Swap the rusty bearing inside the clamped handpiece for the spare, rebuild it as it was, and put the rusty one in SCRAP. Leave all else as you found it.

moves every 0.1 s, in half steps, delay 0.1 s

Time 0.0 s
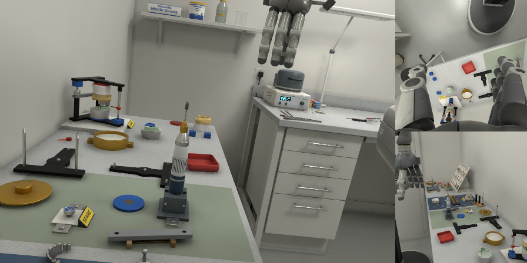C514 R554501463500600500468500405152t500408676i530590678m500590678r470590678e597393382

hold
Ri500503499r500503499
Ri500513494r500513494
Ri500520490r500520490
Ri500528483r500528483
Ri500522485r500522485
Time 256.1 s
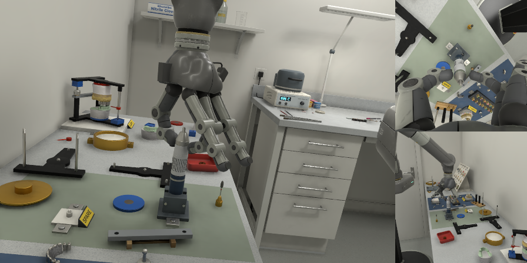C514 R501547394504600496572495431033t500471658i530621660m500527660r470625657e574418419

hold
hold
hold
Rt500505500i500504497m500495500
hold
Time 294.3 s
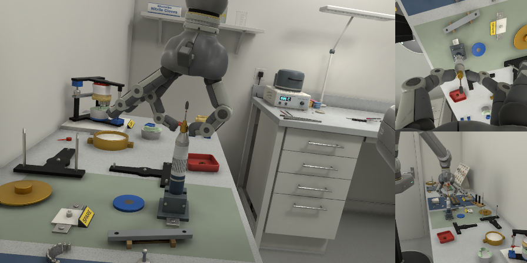C514 R500539395495600501401495514020t500477658i530625657m500520660r470625657e569397382

R501500498500398500500
R500500500500398500500
R500500500500398500500
R501500498498396499500
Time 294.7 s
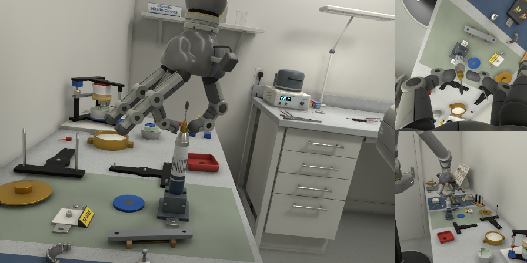C514 R500539395496600497419495441020t500477658i530625657m500520660r470625657e571399390

R501500498500394500500
R502502501500394500500
R503500499500394500500
R500500500500396500500
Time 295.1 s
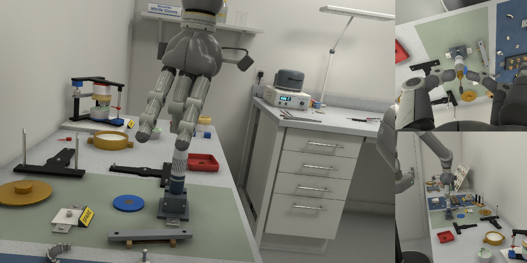C514 R500539394499600495477495403020t500477658i530625657m500520660r470625657e573403398

R502500501500412500500e504520534
R500500500500436500500
R500500500500466500500
hold
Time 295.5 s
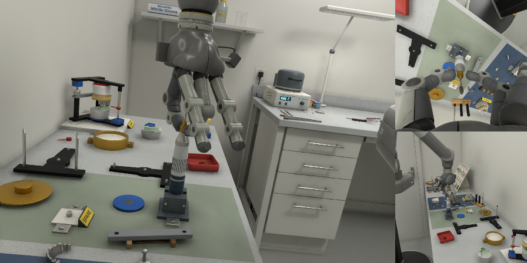C514 R500539395502600495547495412020t500477658i530625657m500520660r470625657e574407405

hold
R500500500500500500500
hold
hold
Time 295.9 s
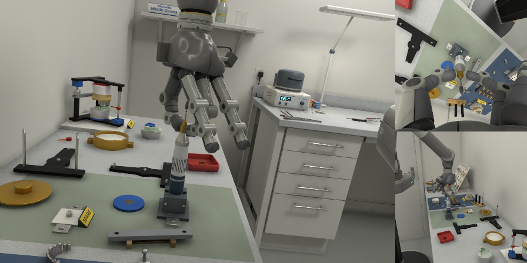C514 R500539394503600495555495417020t500477658i530625657m500520660r470625657e574407406

Rt500505500m500495500
hold
Rm500495500
Rt500499500m500495500
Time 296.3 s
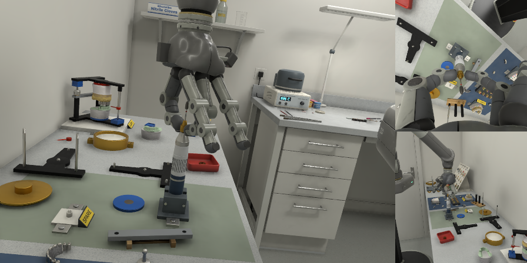C514 R500539395503600495555495417013t500480658i530625657m500516660r470625657e574407406

Rm500495500
Rt500502499m500496498r500499501
Rt500510495i500494505m500487492r500494505
Rt500517490i500493506m500478484r500493506
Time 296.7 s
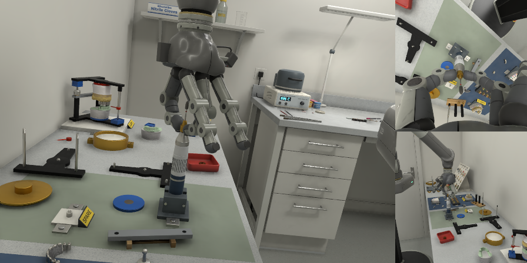C514 R500539394503600495555495417010t500480658i530624657m500513660r470624657e574407406

R500500500500512500500t500518489i500493506m500475482r500492506
R500498500500534500500t500518490i500492506m500474482r500492506
R501496498500560500500i500492506r500492506
R501498498500586500500i500492506r500492505
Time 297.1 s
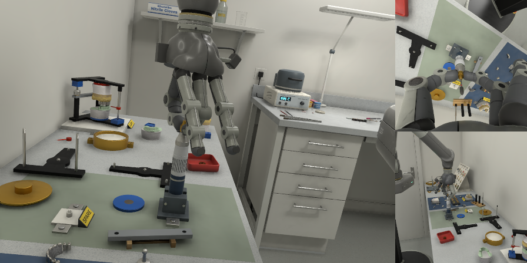C514 R500539395502600495539495408007t500483657i530615665m500513659r470615665e574406405

R500498500500602500500i500492505r500492505
R501498498500608500500i500492505r500492505
R498498499500608500500i500492505r500492505
R500498500498606499500i500492504r500492505
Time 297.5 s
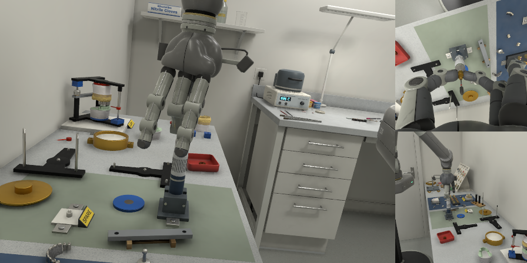C514 R500539395498600495474495404007t500483657i530607670m500513659r470606670e573402397

R500498500500604500500r500493504e495488468
R500498500500602500500
R500498500499600502500i500496502r500498501
R500498500500600500500
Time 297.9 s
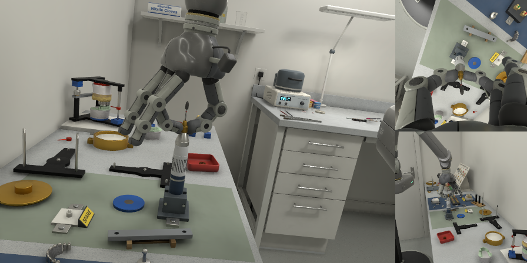C514 R500539395495600498408495460007t500483657i530598675m500513659r470598676e571399389

R500498500500600500500
R500498500500600500500
R499498502500598500500
R500498500500596500500
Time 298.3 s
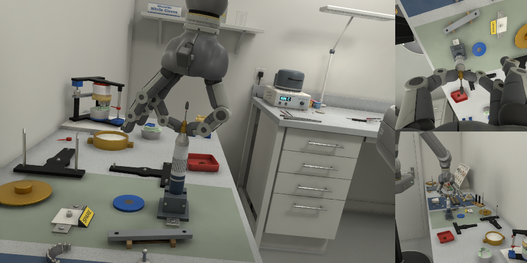C514 R500539395495600502406495534007t500483657i530595676m500513659r470597676e568397381

R500498500502596501500
R502498501502598501500
R502500501500598500500
R502500501500600500500
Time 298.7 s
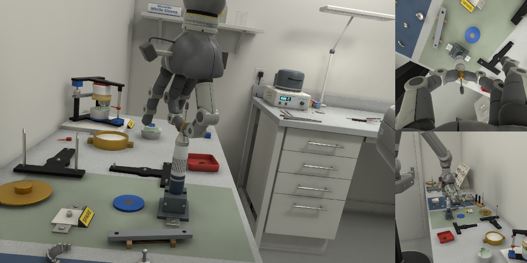C514 R500539395497600504446495584007t500483657i530595676m500513659r470597676e566396376

R502498501502604501500e491500488
R502500501502602501500
R502500501500584500500
R502500501500566500500
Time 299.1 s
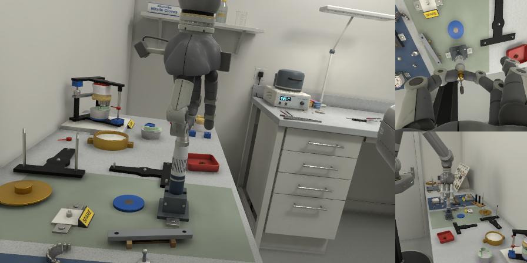C514 R500539395501600505528495596007t500483657i530595676m500513659r470597676e563397373

R502500501500558500500
R502500501502554501500
R502498501502554501500
R503498499500556500500
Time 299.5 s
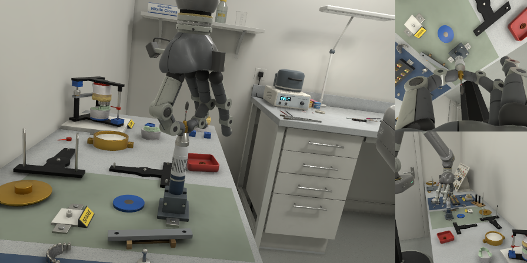C514 R501539395503600504567495574007t500483657i530595676m500513659r470597676e561397371

R502500501500556500500
R502500501500554500500
R503500499500554500500
R503500499500552500500
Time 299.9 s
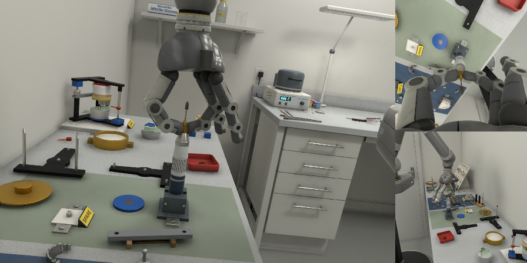C514 R501539395504600502591495540007t500483657i530595676m500513659r470597676e560397369

R503500499501534498500
hold
R502500501
hold
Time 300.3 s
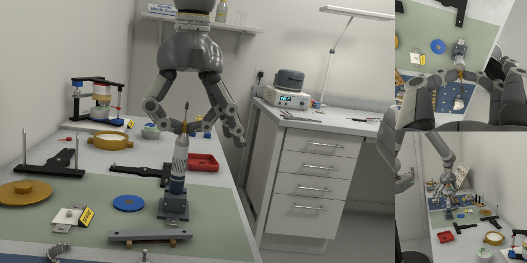C514 R501539395505600501598495521007t500483657i530595676m500513659r470597676e559397368

hold
R502500501500520500500
R503500499500542500500
R503500499500550500500
R502500501500548500500
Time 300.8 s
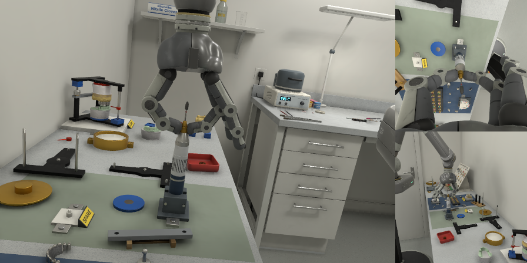C514 R501539395505600500600495506007t500483657i530595676m500513659r470597676e559397367

R503500504501530498500
hold
hold
hold
